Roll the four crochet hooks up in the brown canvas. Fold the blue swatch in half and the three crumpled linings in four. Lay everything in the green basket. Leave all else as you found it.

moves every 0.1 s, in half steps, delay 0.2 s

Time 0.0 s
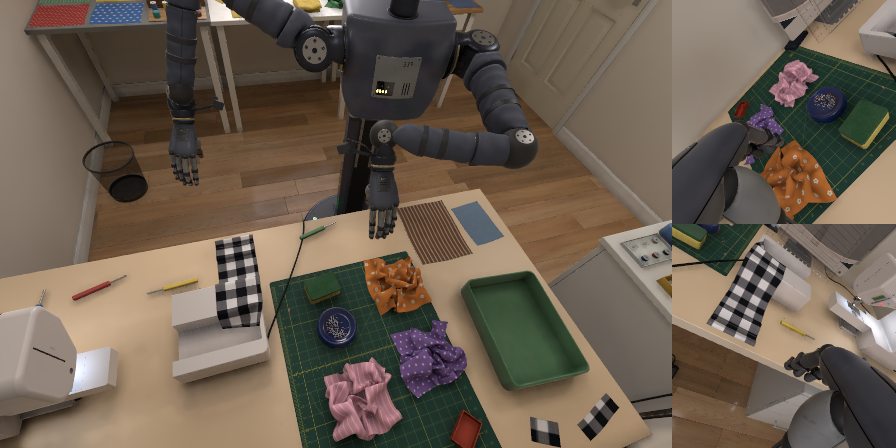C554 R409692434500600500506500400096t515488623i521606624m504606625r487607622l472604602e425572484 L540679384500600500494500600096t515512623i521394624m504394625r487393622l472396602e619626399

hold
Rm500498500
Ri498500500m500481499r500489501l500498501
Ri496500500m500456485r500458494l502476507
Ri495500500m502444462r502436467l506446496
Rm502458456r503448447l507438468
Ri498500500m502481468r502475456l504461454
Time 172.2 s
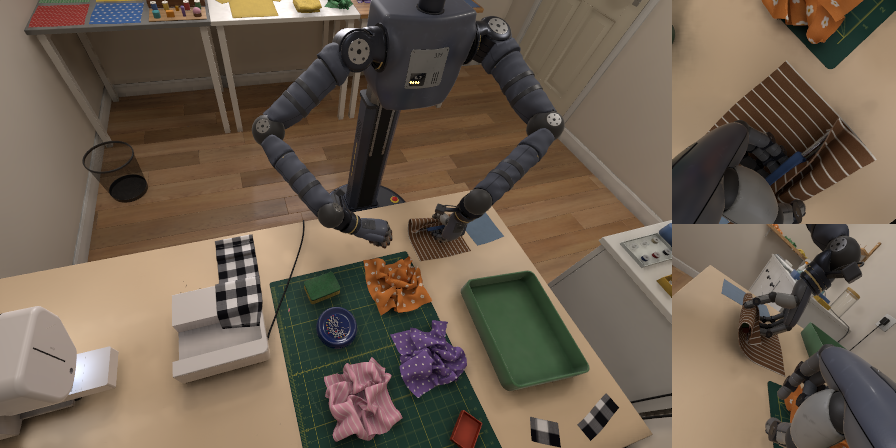C554 R555719391537593499593463499012t515528624i515566625m506544574r490541565l479539560e465661445 L604723412481564575493423564035t515478625i521428625m504429625r488430622l472433609e665644446

L502500499508500503500
hold
hold
hold
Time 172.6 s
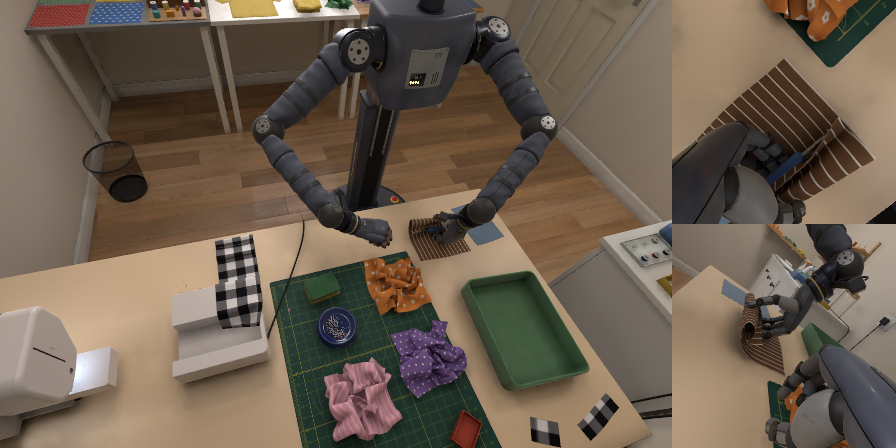C554 R555719391537593500593463499012t515528624i515566625m506544574r490541565l479539560e465661445 L604723412479558579495419558035t515478625i521428625m504429625r488430622l472433609e663646446

Rt500499500i500501500
R500496504501504497500t500491500i500509500
R499494512501510497500t500490500i500510500
R498490522503516496500
R501488529504520495500 L500498500
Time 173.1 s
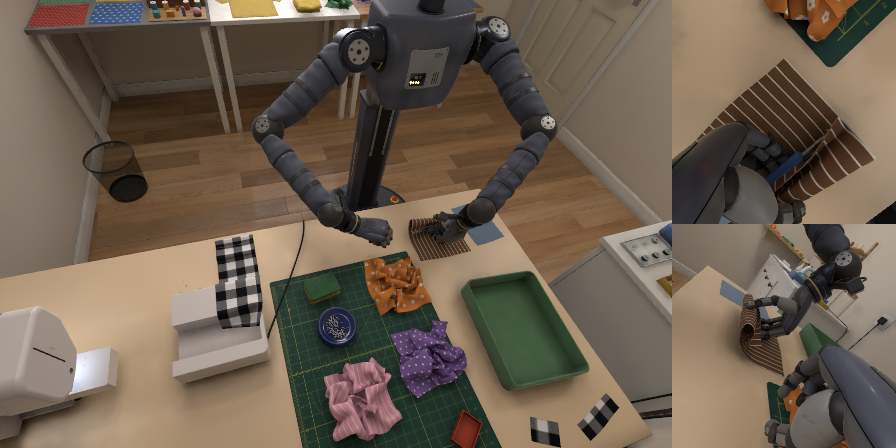C554 R555718392538592499592462496022t515521624i515572625m506544574r490541565l479539560e464660446 L604723412480558579495419558035t515478625i521428625m504429625r488430622l472433609e663646446

R503486532503526494500 Le498494496
R505484536503532494500
R509484538505534493500 L500500500
R511488535505532493500
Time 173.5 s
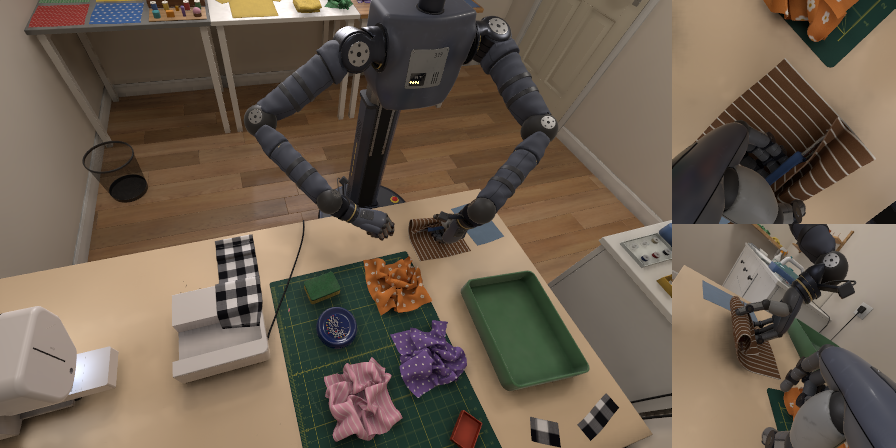C554 R555715398541591494588459478027t515518624i515576625m506544574r490541565l479539560e457655452 L604723412480558579495419558035t515478625i521428625m504429625r488430622l472433609e663645445

R508494520502518495500
R504498507501506497500
hold
R500500500
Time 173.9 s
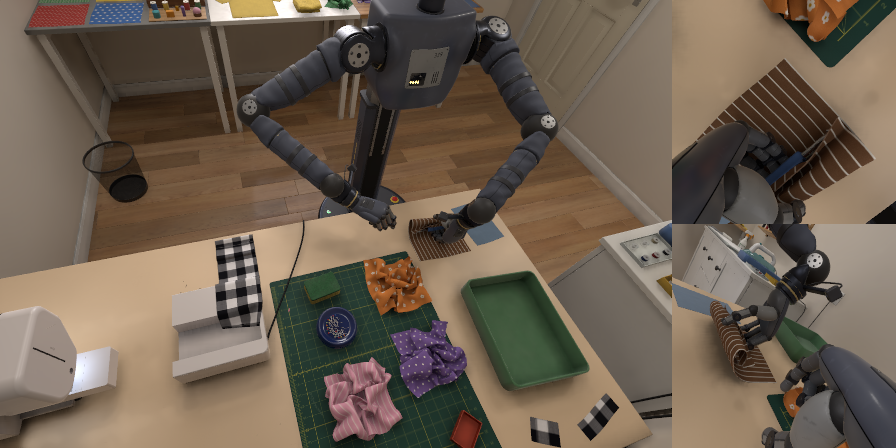C554 R557714403543590489582456464027t515518624i515576625m506544574r490541565l479539560e454651454 L604723412480558579495419558035t515478625i521428625m504429625r488430622l472433609e663645445

hold
hold
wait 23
R501500506500504500500
R501500511501508497500
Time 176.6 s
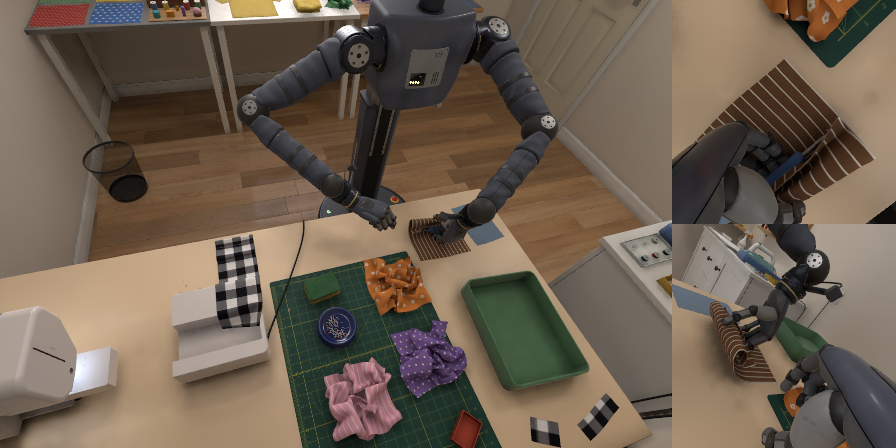C554 R557714403543590490582456464027t515518624i515576625m506544574r490541565l479539560e454651454 L604723412480558579495419558035t515478625i521428625m504429625r488430622l472433609e663645445

R503498514500512496500
R507498519500516496500e497458468
R513496520499520494500e504454455
R516500521501526493500e508474467
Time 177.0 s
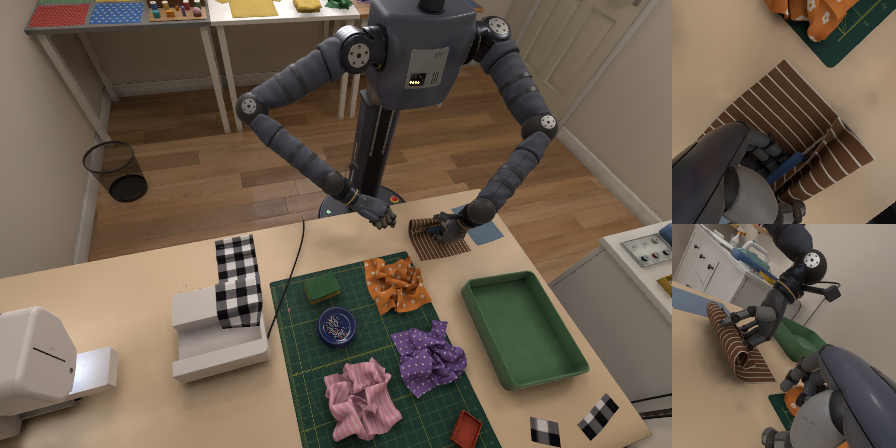C554 R558714405544589487579454458027t515518624i515576625m506544574r490541565l479539560e453646451 L604723412480558579495419558035t515478625i521428625m504429625r488430622l472433609e663645445

R524502528501530493500
R531502529501532493500
R534502527501532493500
R539502523501530493500
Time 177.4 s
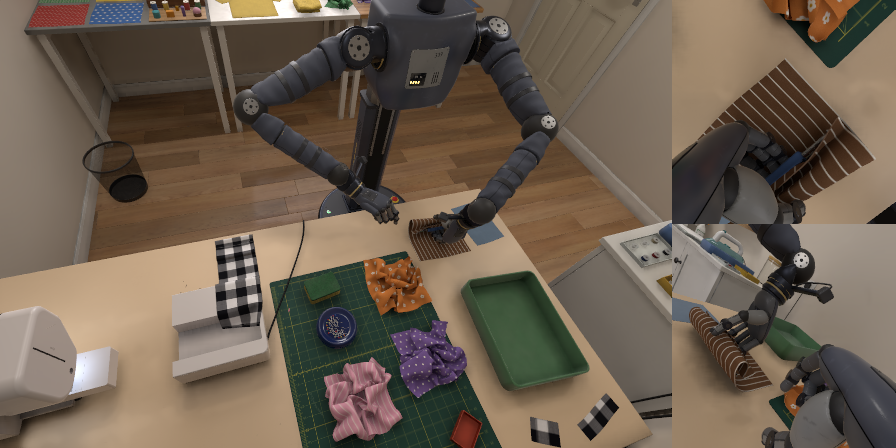C554 R562713410546586478566451444027t515518624i515576625m506544574r490541565l479539560e456646446 L604723412480558579495419558035t515478625i521428625m504429625r488430622l472433609e663645445

R541502519501528493500
R542502516499526494500
R542500516499524494500
R544498515501524493500
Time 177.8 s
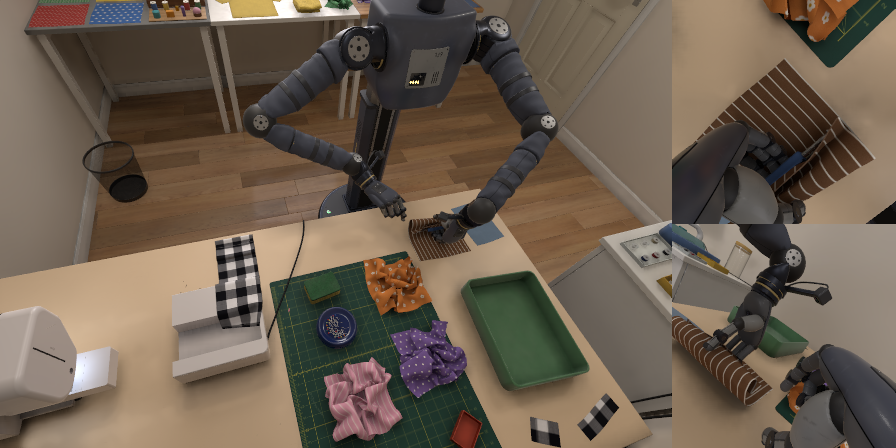C554 R570714414544584469550448431027t515518624i515576625m506544574r490541565l479539560e463657445 L604723412480558579495419558035t515478625i521428625m504429625r488430622l472433609e663645445

R543500514501524493500
R544502511499520494500
R543504509498516492500
R544506506497514490500e551546503
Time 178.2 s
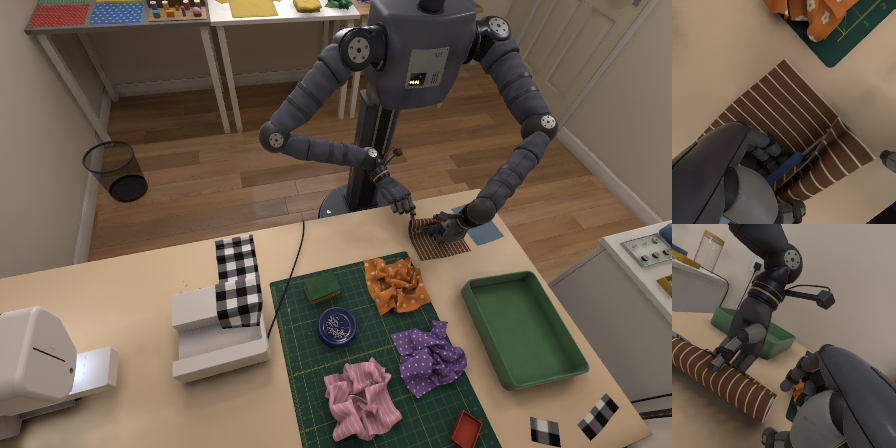C554 R580714416542582461534446423027t515518624i515576625m506544574r490541565l479539560e474670445 L604723412480558579495419558035t515478625i521428625m504429625r488430622l472433609e663645445

R541510501498512492500
R538514496499510494500
R532520492500506496500
R524524490
